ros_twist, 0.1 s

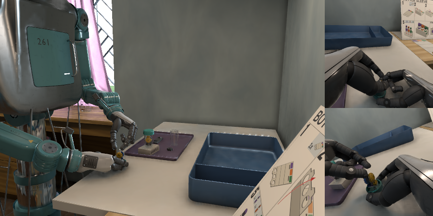R 385 -33 11, 19 89 -41, 98 -20 2, 21, tips 16 20 125, 15 69 125, 7 44 67. L 384 -27 66, 6 -71 -70, -100 -8 0, 4, tips 15 -31 124, 16 -58 125, 6 -43 74. Base. Camera 754 -732 326, -30 94 -17, 95 30 0

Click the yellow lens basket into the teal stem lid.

right_twist: {linear: {x: 0.000, y: 0.000, z: 0.000}, angular: {x: 0.00, y: 0.00, z: 0.00}}
right_gripper: {position: 0.006}
right_thumb: {thumb_x: 0.000, thumb_y: 0.000, thumb_z: 0.000}
right_index: {index_x: 0.000, index_y: 0.000, index_z: 0.000}
right_middle: {middle_x: 0.000, middle_y: 0.000, middle_z: 0.000}
left_twist: {linear: {x: -0.001, y: 0.000, z: -0.014}, angular: {x: 0.00, y: 0.00, z: 0.00}}
left_gripper: {position: 0.000}
left_thumb: {thumb_x: 0.000, thumb_y: 0.000, thumb_z: 0.000}
left_index: {index_x: 0.000, index_y: 0.000, index_z: 0.000}
left_middle: {middle_x: 0.011, middle_y: 0.000, middle_z: -0.008}
cmd_vel: {linear: {x: 0.000, y: 0.000}, angular: {z: 0.00}}
